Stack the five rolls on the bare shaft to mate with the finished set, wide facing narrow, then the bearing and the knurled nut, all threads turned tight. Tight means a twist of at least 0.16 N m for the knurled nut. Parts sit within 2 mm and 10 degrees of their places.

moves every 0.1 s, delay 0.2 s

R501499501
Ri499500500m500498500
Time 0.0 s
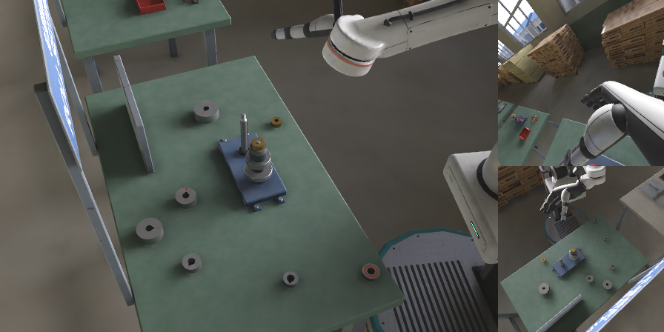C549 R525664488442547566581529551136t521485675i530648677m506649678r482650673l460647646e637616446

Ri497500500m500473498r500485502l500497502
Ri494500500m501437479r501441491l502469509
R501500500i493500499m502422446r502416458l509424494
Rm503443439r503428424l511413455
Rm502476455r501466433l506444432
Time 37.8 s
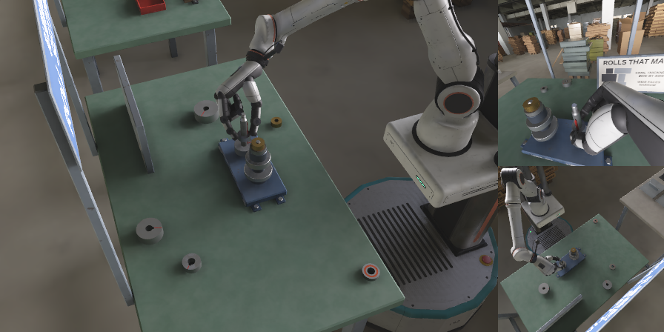C549 R487754500517576437403500475017t522539677i521590678m509564589r486561579l469559572e589650526

R501509500
hold
Rt502515497
R502500500
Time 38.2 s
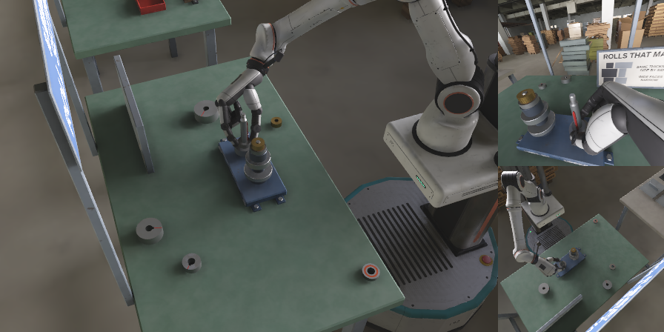C549 R487758500516576437403500475017t522539677i522590678m509564589r486561579l469559572e587651526

R502500500500499500500
hold
hold
Rt501511497i502489497
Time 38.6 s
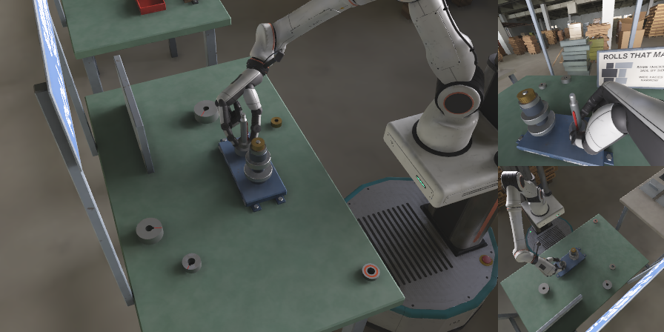C549 R487758500517576437403500474017t523539677i522590678m509564589r486561579l469559572e587652526

R501499501500501500500t500503499i500497499
R500494507500507500500t500499500i500501500
R500488513500513500500t500499500i500501500
R499483517500516500500t500498500i500502500
R498482517501518500500t500495500i500506500m500500503r500499502l500499502
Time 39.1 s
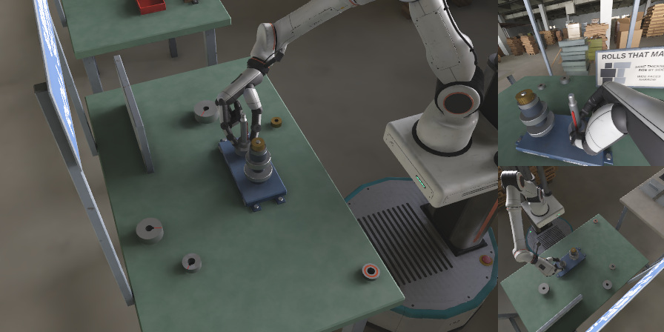C549 R487756503511576436401500484018t523538677i522591678m509564589r486561579l469559572e591649526

R497480516502519500500t499491500i500511500m500500506r500500505l501496504
R497479514503519500500t499487500i500515500m500499506r500498505l500498506
R497478512505518500500t499484500i500517500m499498511r500497509l501499504
R496477510506518499500t500483500i500517500m499498510r500499506l501499508
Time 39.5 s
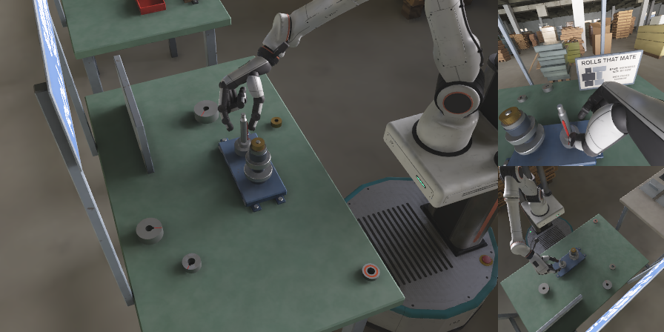C549 R485750509495577436400500508029t522531677i522600678m509564593r486560583l469557575e603643522

R495477507506518498500t500482500i500517500r500501505
R495477506506518498500t500482500i500517500m500500503r500500503
R496480505506515498500t500483500i500517500r500498504
R496482505505512498500t500490500m500500501
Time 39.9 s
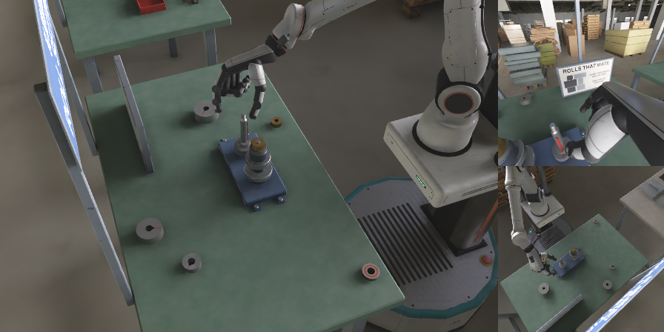C549 R482741514481581445406501535059t522510677i522622678m508561604r486559590l470555583e615639516

R496485504505510499500
R496486504504510499500
R496487503503509498500
R496487503503509498500
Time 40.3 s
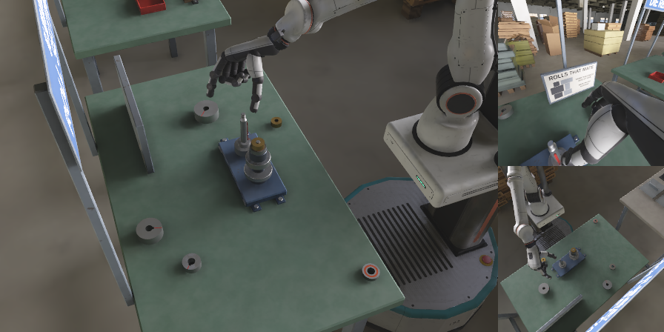C549 R480734517473585454414501551079t521497677i522635678m509561605r486557594l470555584e620638513

R497488503503509498500
R497487504503510498500
R496488505503511498500
R496487505503512498500
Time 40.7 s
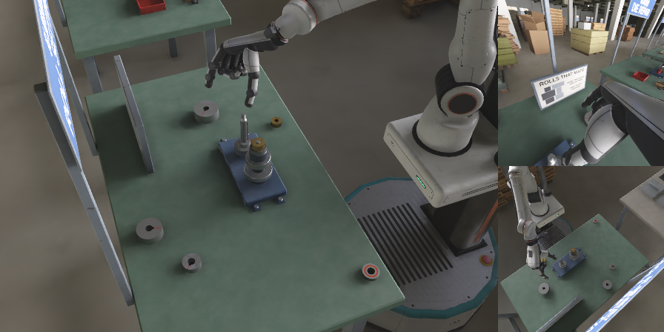C549 R478729518470587462422501563079t521497677i522636678m509561605r486557594l470555584e622638512

R495487506503514497500
R494488507503517497500
R493490507502518498500
R493491507501519498500
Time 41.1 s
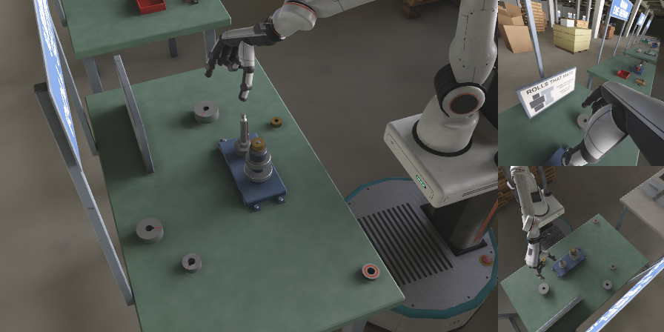C549 R475723522466590473439501579079t521497677i522636678m509561605r486557594l470555584e621638511

R494495508501519498500
R494498507501520499500
R494501507500520500500
R494503507500519500500
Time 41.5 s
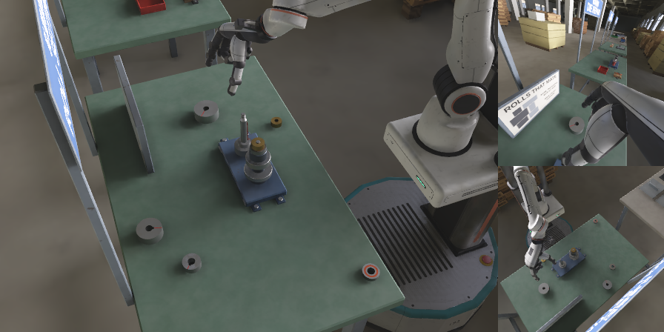C549 R473720526462591483460501592079t521497677i522636678m509561605r486557594l470555584e614639510

R494506507500518501500
R494508506500519501500
R495510506500519502500
R495512506500518503500
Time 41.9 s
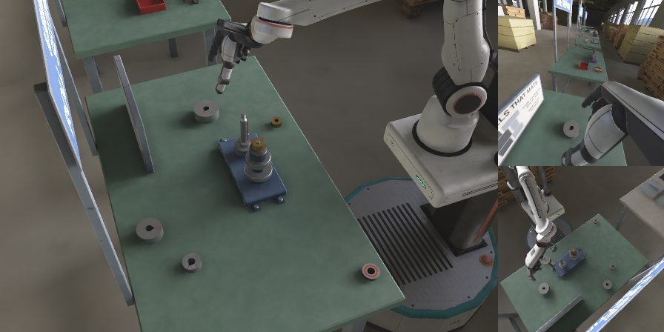C549 R469722530457590496491501600079t521497677i522636678m509561605r486557594l470555584e605642508

R495514506500518503500
R495515506501518503500
R495516505501518504500
R495518505501519505500
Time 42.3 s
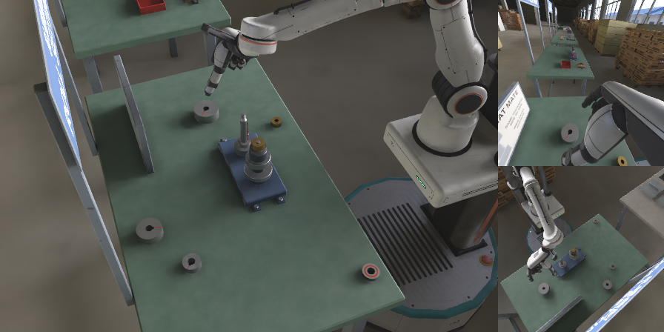C549 R466728533454588508519500598079t521497677i522636678m509561605r486557594l470555584e594646506

R495518505502518505500
R495520505503518505500
R495521505503517505500
R495523505503518505500
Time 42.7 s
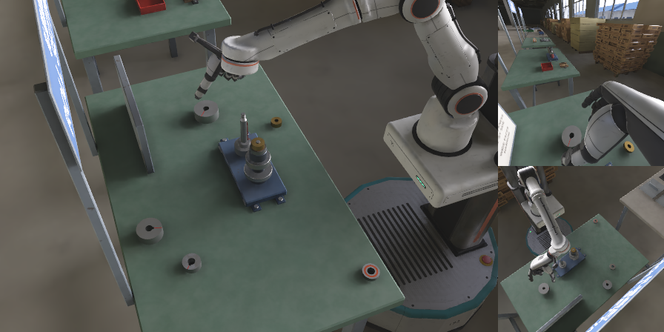C549 R464735536452585522542500591079t521497677i522636678m509561605r486557594l470555584e582654503

R494523505503517505500
R494523505504517505500
R494523505505518505500
R494523505505518505500
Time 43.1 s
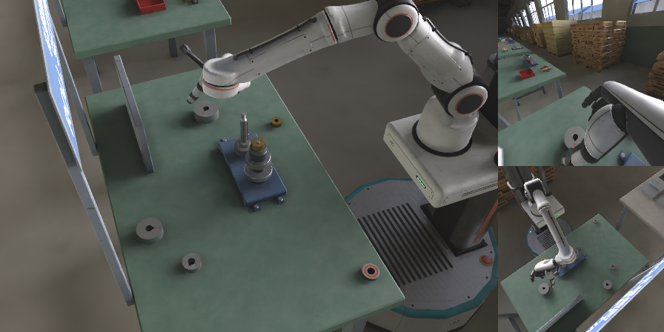C549 R461746539454579541567500574079t521497677i522636678m509561605r486557594l470555584e568666501

R494522505504516504500
R495518504504513503500
R497511503503508502500
hold
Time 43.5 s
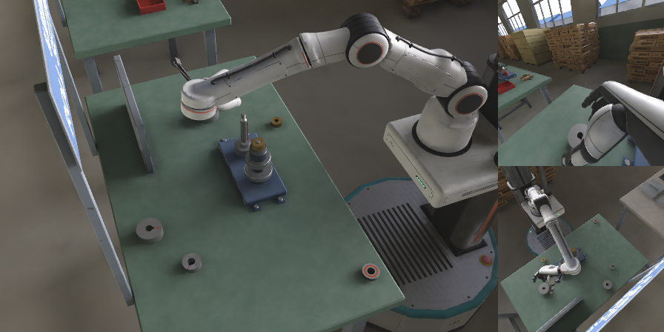C549 R459754541461574555582500557079t521497677i522636678m509561605r486557594l470555584e556683499

hold
R501498500
hold
hold
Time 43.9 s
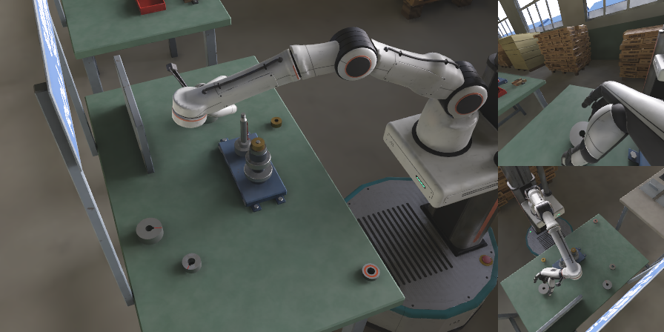C549 R459756542463572558584500554079t521497677i522636678m509561605r486557594l470555584e555686499

hold
R501499499
hold
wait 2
R502507500t500503500i500497500
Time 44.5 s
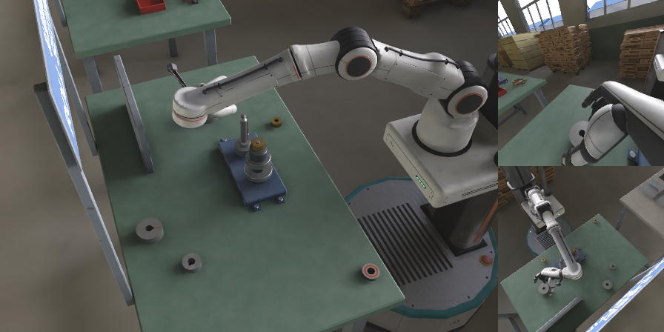C549 R458756542463572558584500554079t521497677i522636678m509561605r486557594l470555584e555686499

R503516500t500508500i500492500
R503524500t500511500i500489500
R502526500t500510500i500490500
R502524500t500510500i500490500
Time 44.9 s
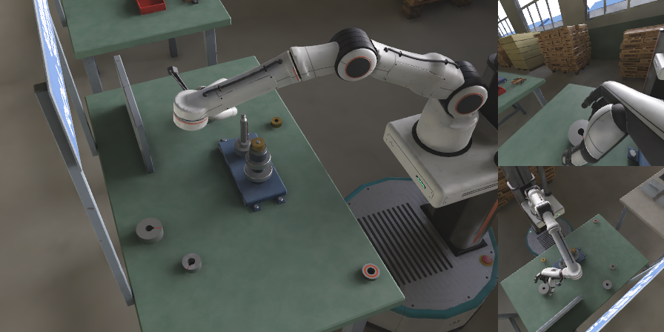C549 R459761542463572558584500553071t522503677i522630678m509561605r486557594l470555584e554688499

R501516500t500510500i500489500
R501507500t500509500i500489500
Rt500509500i500489500
Rt500509500i500501500
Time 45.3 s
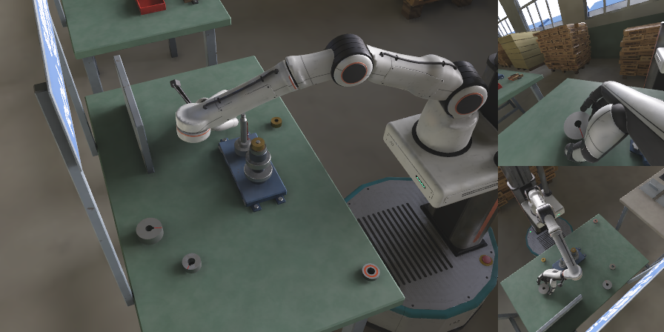C549 R459770542463572559585500553052t522515677i522616678m509561605r486557594l470555584e553691498

R501499500t500509500
Rt500502499i500494499r500500499
R501499500500501501500t500509498i501482498m500500496r500501497l501501497
Rt501519497i502473496r500500496l501501496
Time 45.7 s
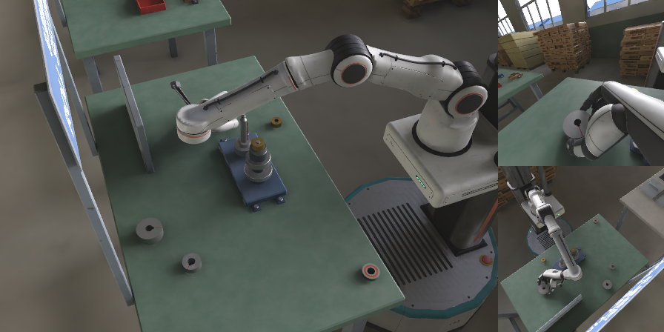C549 R459770542463572558585500553045t522521677i521615678m509561605r486557593l470555584e553691498

Rt501523497i502473496m500500495r500500496
Rt502525496i503472495m501500495r500500496l501501496
Rr500500496
Rm500500496r500501496l501501497
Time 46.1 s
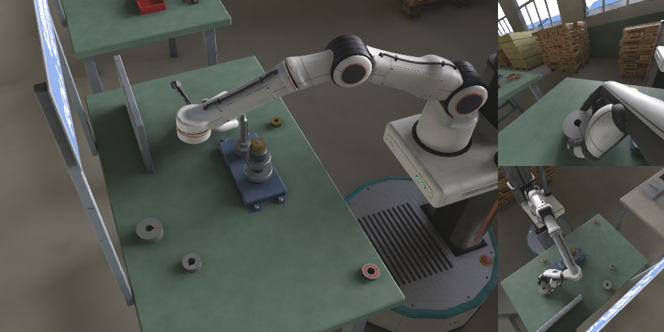C549 R459770542463572559585500553044t522522676i522612678m509562599r486557588l470557579e553691498

Rm500500496r500501496l500501497
hold
Rm500500496r499501496l500501497
Rm500501496r499501496l500501497
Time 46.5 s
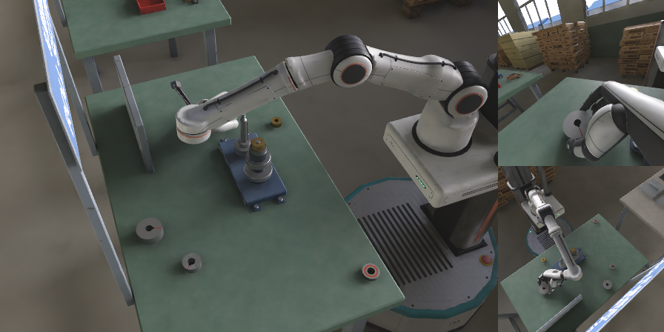C549 R459770542463572559585500553044t522522676i522612678m509562594r486558584l470558576e553691498

hold
Ri502473496m500501497r500502498l500501498
hold
R501497500500499500500
R502487501500495500500m500501499r499502499
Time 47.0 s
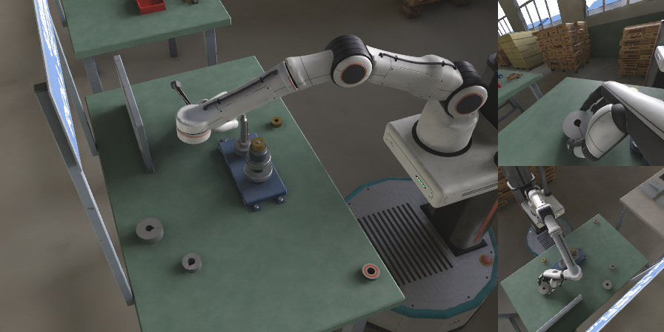C549 R459770542463572559585501553044t521522676i521612678m509563589r486560580l469560572e553691498

R503476501500490500500
R505462499500485500500
R508453495500482500500
R510451494500481500500
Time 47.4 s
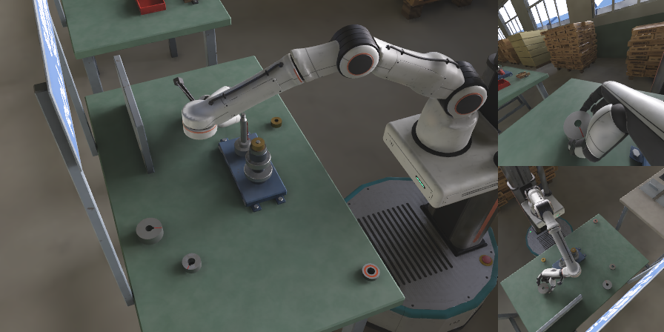C549 R459763542456572553577500564045t519522676i521612678m509564589r485561579l469560572e559679499

R510454494500482500500
R509456495500482500500t506525496
R508456495500482500500
R509455495500482500500
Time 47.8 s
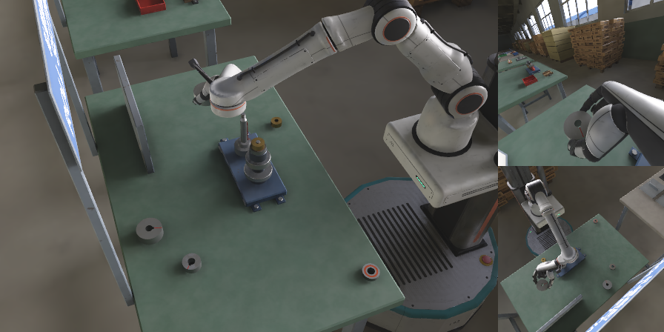C549 R462742538441572536552500585045t519522676i521612678m509564588r485561579l469560572e577658501

R509455495500482501500
R508454496500482501500
R508456496500482500500
R508457496500482500500
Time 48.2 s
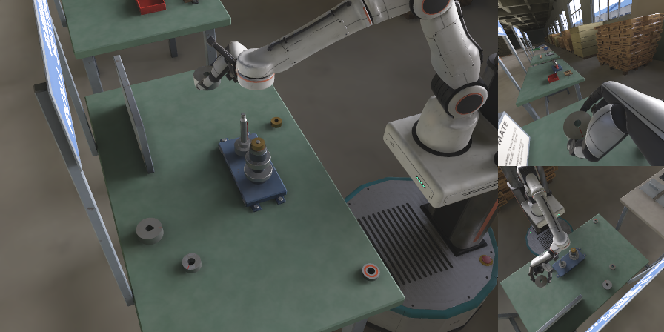C549 R464726535434572520530501595045t520522676i521612678m509564588r485561579l469560572e596645505

R508458496500482500500
R508460496500481501500
R509464495500481501500
R509468494500482501500
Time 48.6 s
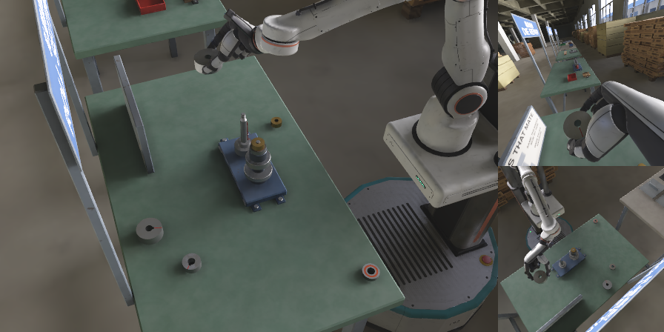C549 R467708532431572499499501600045t520521676i521612678m509564588r485561579l469560572e614639509

R509472493500482500500
R510479492500481500500
R510483491499481500500
R511487490499481501500
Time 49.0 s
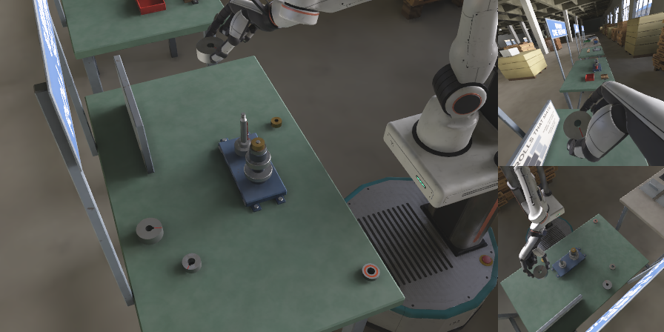C549 R470699528433572482474500597045t520521677i521612678m509564588r485561579l469560572e627637511

R511491490500482501500
R510496490500483500500
R509499490499485500500
R509502491499486500500
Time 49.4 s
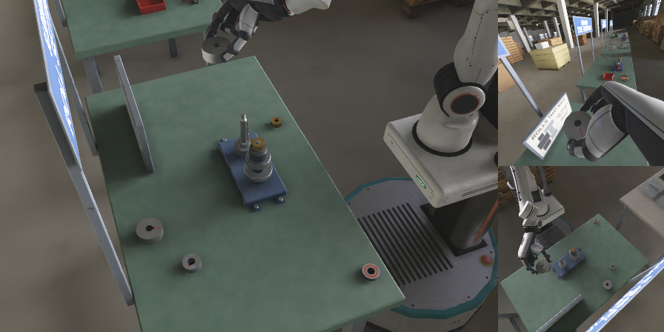C549 R474697522442572463447501585045t521521677i521612678m509564588r485561579l469560572e634637511

R509505491499487501500
R509506490499487501500
R509509489500487500500
R509510489500488500500
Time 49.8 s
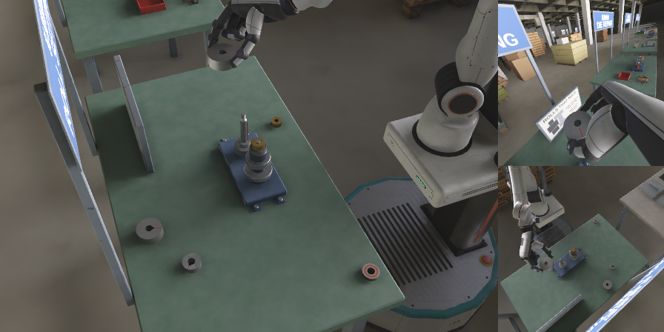C549 R478700518448572453433500574045t520521677i521612678m509564588r485561579l469560572e636637510

R509514488499487500500
R510516487499486500500
R511520486499485500500
R512523484499485500500
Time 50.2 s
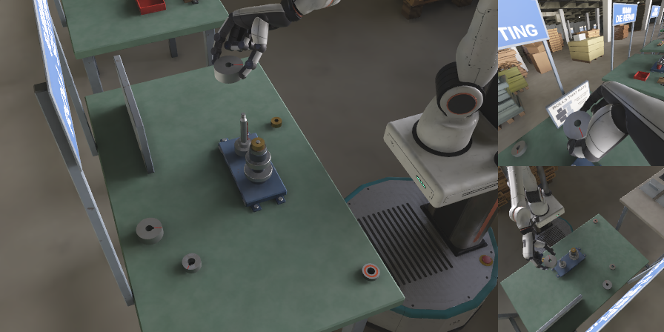C549 R482707511460572444419500558045t521521677i521612678m509564588r485561579l469560572e635637510

R513526482499483500500
R513527481499482500500
R511523484499484500500
R509517488499488500500
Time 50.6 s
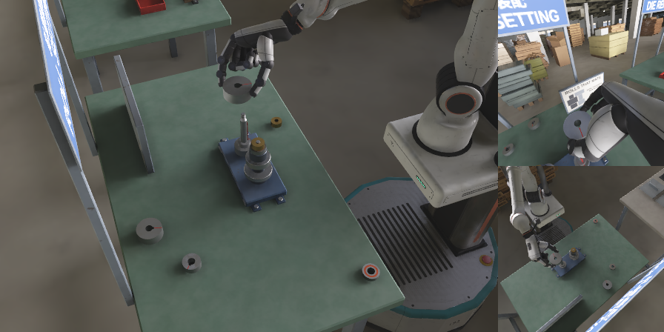C549 R487718504473572436408500539045t521521677i521612678m509564588r485561579l469560572e630637512

R506507494498494500500
hold
hold
R501497501500499500500
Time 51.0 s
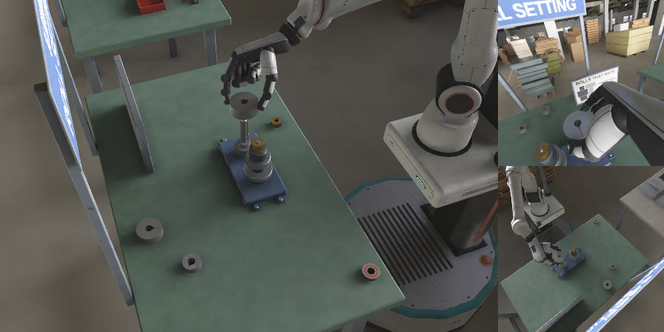C549 R489723500480571433404500529045t520521677i521612678m509564588r485561579l469560572e626637513

hold
hold
R500503500499501499500
R499509499499502499500
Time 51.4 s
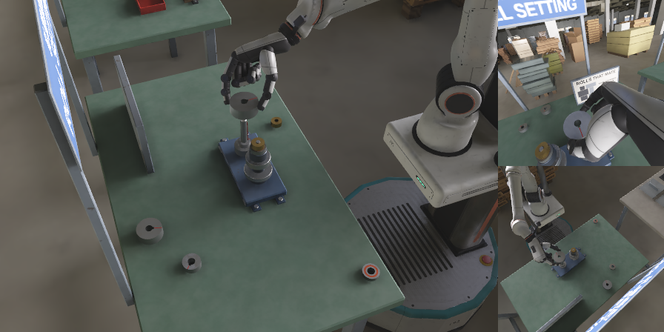C549 R489723501481572433404500528045t520521677i521612678m509564588r485561579l469560572e625637513

R499513500
R500512501
R501513501
R502514500
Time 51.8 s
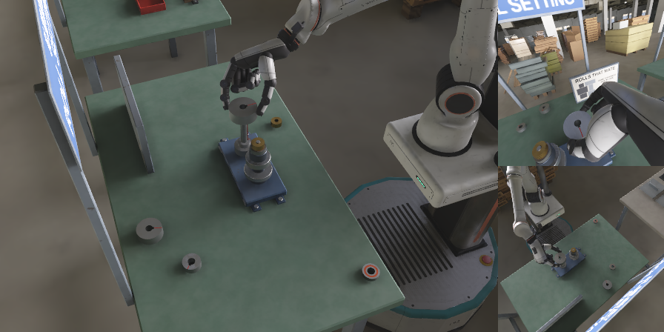C549 R488730500480571433404502530045t521521677i521612678m509564588r485561579l469560572e622638514

R502516500
R501519501t506526496
R501524501
R501528500
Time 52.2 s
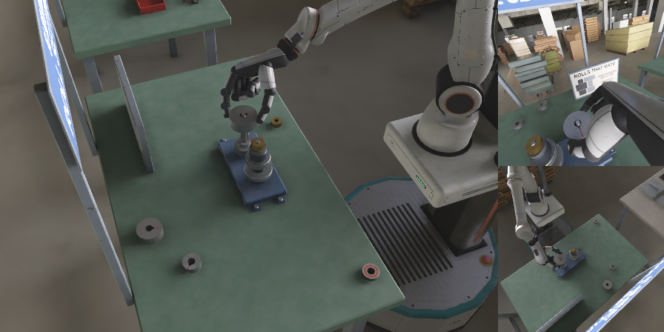C549 R488739500480571433404501530045t521521677i521612678m509564588r485561579l469560572e618638515

R501528500
R501522500
R501515500
R501509500
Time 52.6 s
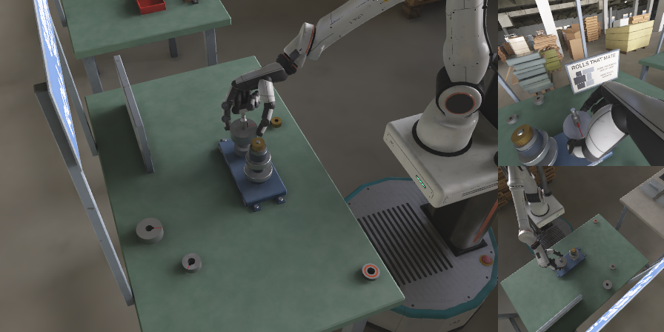C549 R488751500480571433404502530045t522521677i521612678m509564588r485561579l469560572e610640517

hold
hold
hold
R501499500
